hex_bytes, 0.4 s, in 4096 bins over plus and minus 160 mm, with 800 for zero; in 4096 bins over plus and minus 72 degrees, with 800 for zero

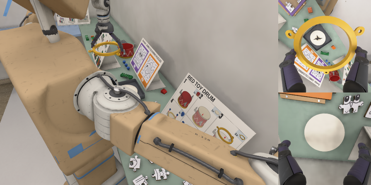R 348 683 210, 0 100 0, -41 0 91, 126, tips 0 -96 131, 0 97 132. L -180 419 906, 0 100 0, -97 0 25, 126, tips 0 88 138, 0 -84 140. Base. Camera 765, -1 63 78, 100 2 0

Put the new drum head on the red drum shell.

7F680990880080080000080082681A8007B382D800800800800800800000800800800800800800800800800
